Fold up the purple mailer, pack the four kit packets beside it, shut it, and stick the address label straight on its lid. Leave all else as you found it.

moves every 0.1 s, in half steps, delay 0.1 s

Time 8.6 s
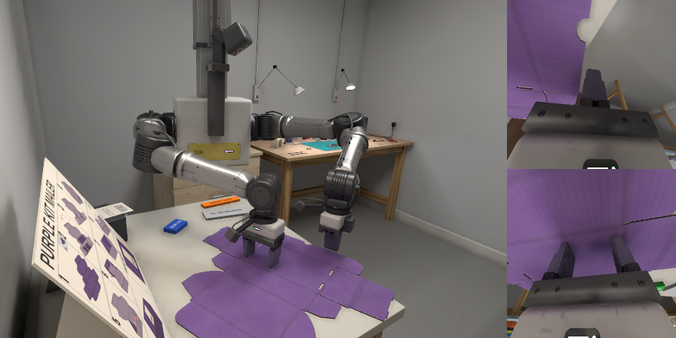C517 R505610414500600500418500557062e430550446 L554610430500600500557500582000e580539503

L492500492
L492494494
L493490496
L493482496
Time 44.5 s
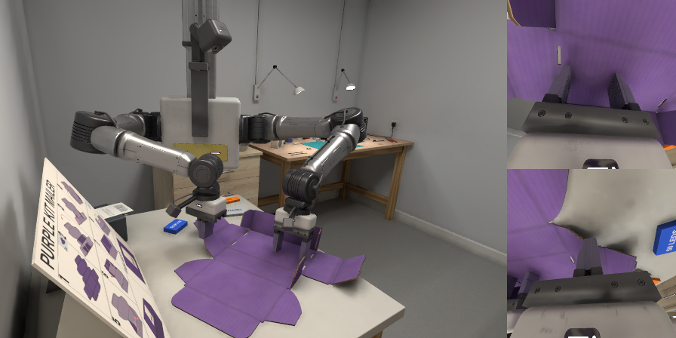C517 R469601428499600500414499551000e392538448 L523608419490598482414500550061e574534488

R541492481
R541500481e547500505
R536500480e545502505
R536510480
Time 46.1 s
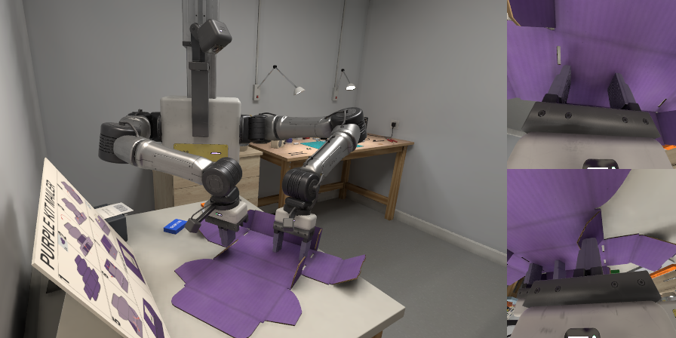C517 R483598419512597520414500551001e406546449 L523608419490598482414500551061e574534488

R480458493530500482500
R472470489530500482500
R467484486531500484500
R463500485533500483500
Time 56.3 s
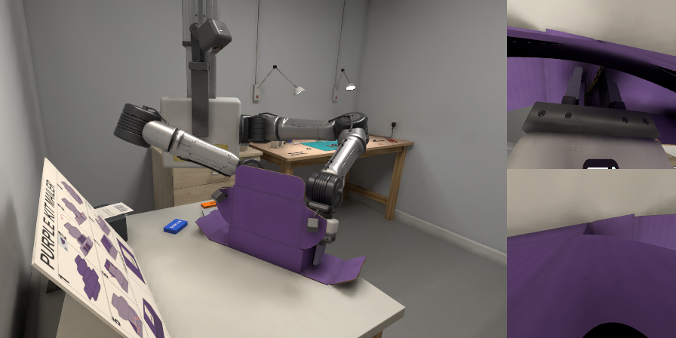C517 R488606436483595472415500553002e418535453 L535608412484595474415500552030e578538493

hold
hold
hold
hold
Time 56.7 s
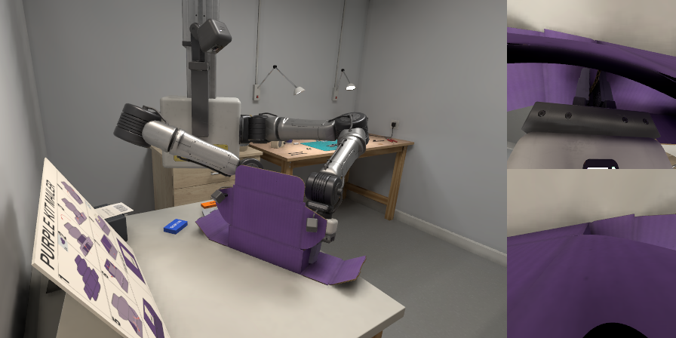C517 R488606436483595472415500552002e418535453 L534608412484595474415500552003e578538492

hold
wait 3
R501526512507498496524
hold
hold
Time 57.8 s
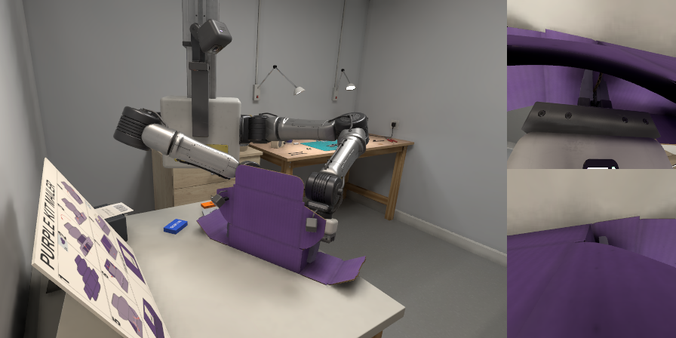C517 R488608437485595474414501552026e418536453 L534608412484595475415500553002e578538492

R505454521e504464507
R503426528500502500524
R490420532
R465436534
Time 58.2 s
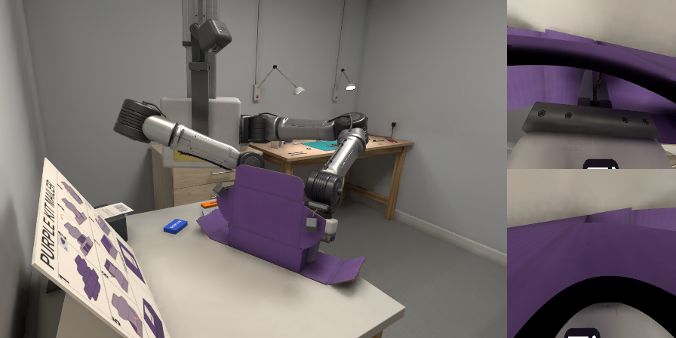C517 R489598441485596474415501552026e417527454 L534608412484595474415500553002e578538492

R439458536500500502500
R426484540
R422508541
R431528538500500502500
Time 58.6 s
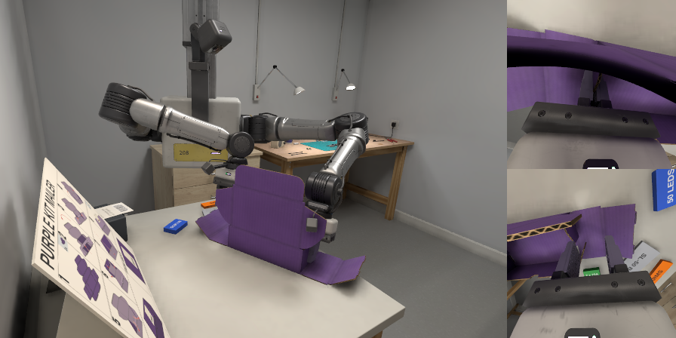C517 R478590447485595474415501552047e407521453 L534608412484595474415500552002e578538492

R443536535
R461530526
R481516513
hold
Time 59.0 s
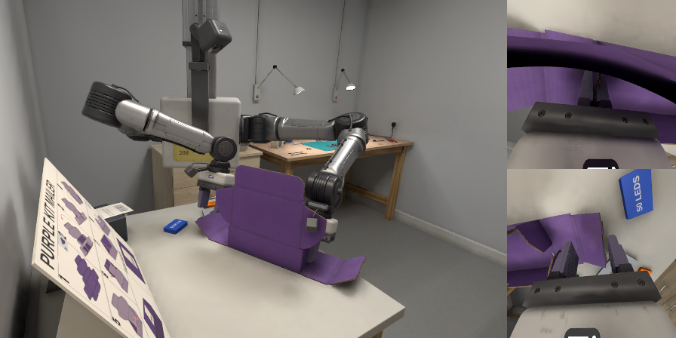C517 R467595454484595474415500552050e399522452 L534608412484595474415500552002e578538492

R499502502
hold
R497514503
R497534503
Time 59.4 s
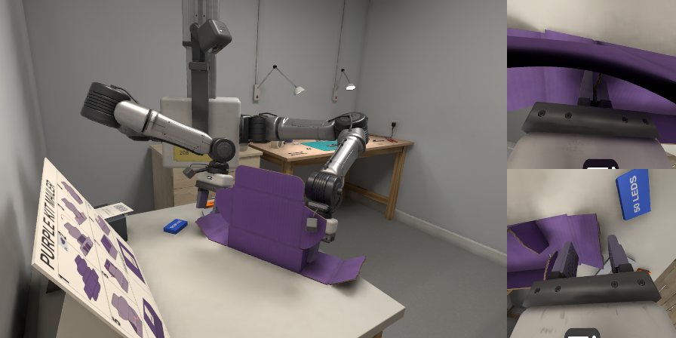C517 R466596454484595474415500552050e399522451 L534608412484595474415500552002e578538492

R497546505
R497544505498500500500
R515520494498500500480
R547480473
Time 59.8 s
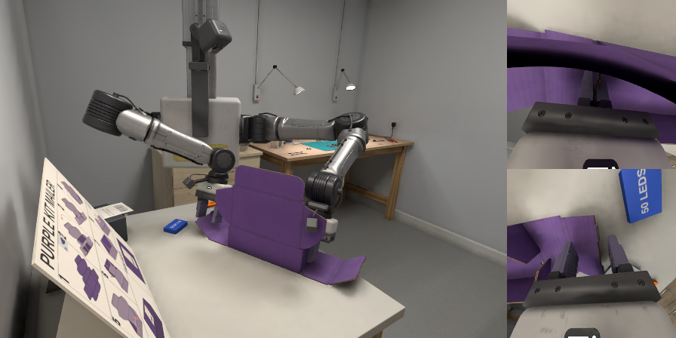C517 R467604454484595473415500552050e401527450 L534608412484595474415500552002e578538492

R554464468
R534478481
R507496496
hold
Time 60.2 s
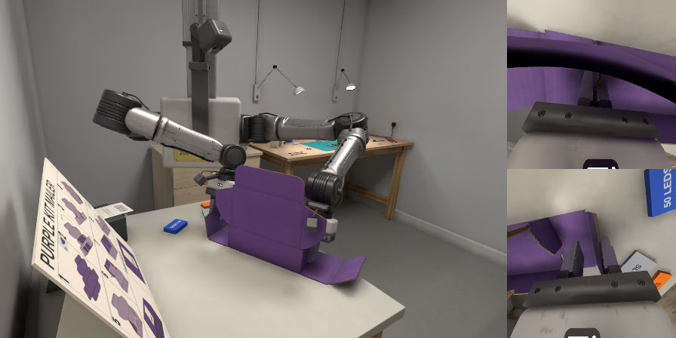C517 R474599449484595474415500552030e406526452 L534608412484595474415500552002e578538492

R499502502500500500470
hold
R499502502
hold
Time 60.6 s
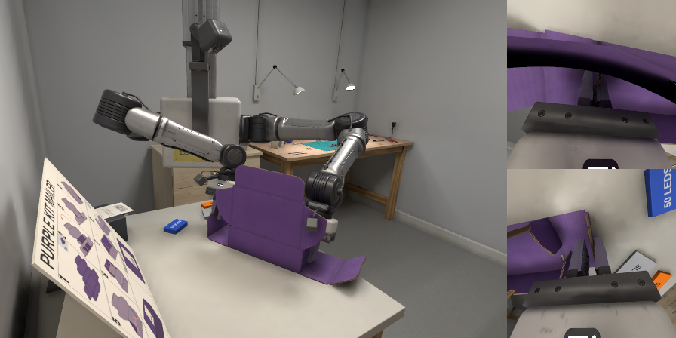C517 R474599449484595474415500552008e406526452 L534608412484595474415500552002e578538492

hold
hold
R500490502
R504472499
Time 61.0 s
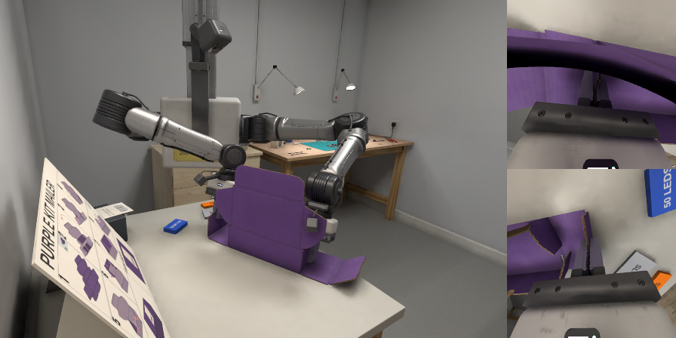C517 R474599449484595474415500552002e406526452 L534608412484595474415500552002e578538492

R511458495
R522448488e507470511 L497516505498500499500
R536446480e518474512
R551448472e526482512
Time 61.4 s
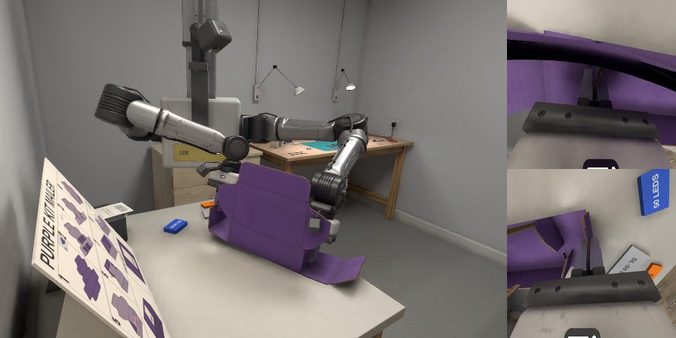C517 R476591448480595476415496552002e407522453 L534607412480595476415495553003e578538493

R559458466495502489500e530490511
R565468463
R556478469492502486524
R539488482
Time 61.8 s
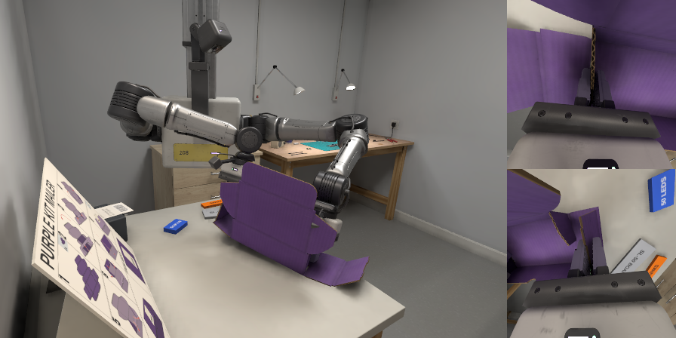C517 R487584442480595476415495552003e416521456 L535607412479595475416496554005e579539494

hold
hold
hold
hold
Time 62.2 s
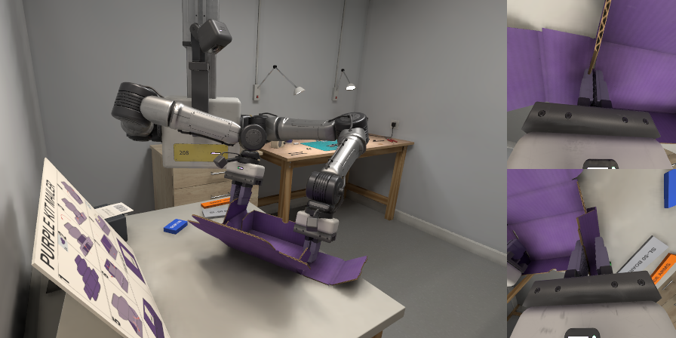C517 R488584441484595474415500552025e416521456 L534607412485596475415500553002e578537492

hold
hold
R497494503500500500520
R497482503
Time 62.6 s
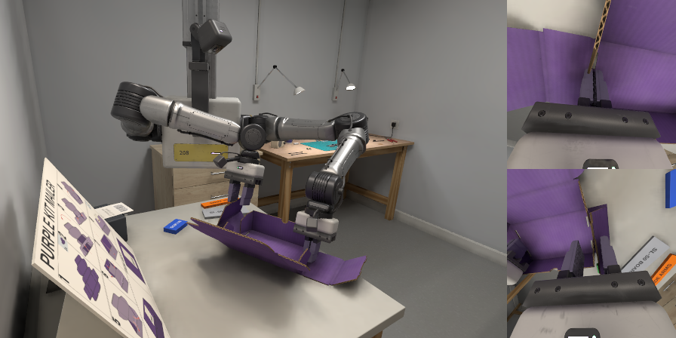C517 R489583441484595474415501552030e416521456 L535607412485596475415500553002e578537492

R489466507
R475454517
R458460527
R443484535
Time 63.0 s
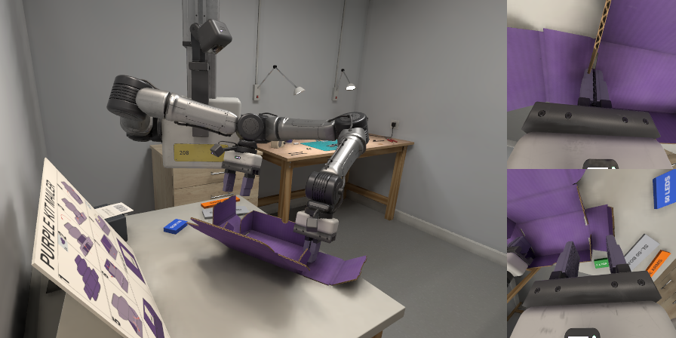C517 R486575442485595473415501552050e413517456 L535607412485596475415500553002e578538492

R434506542
R433514544
R447512534
R472508518
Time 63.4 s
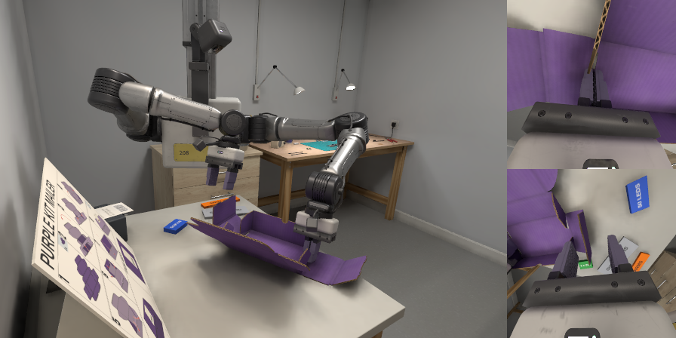C517 R472576451485595473415501552050e400513455 L535607412485596475415500553002e578538492

R491504506
hold
hold
R487528507
R480556509
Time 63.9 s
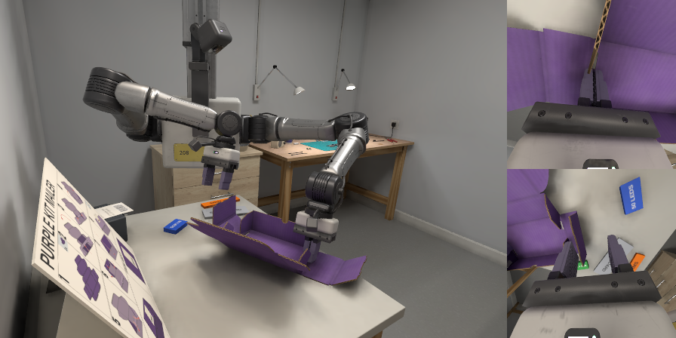C517 R471576451485595473415501552050e399514455 L535607412485596475415500553002e578538492

R487566505
R505558497e514526492
R532542481494500491500
R554524468489500480500
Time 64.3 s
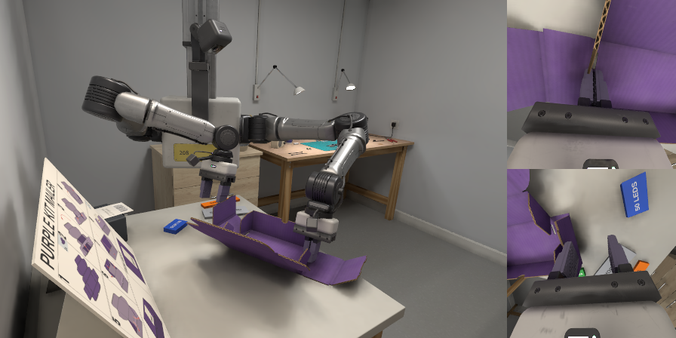C517 R470588451484595474415501552050e400518453 L535607412485596475415500553002e578538492

R561514464485500475500
R557510467483500473500
R554508470483500473500
R552510470485498475500
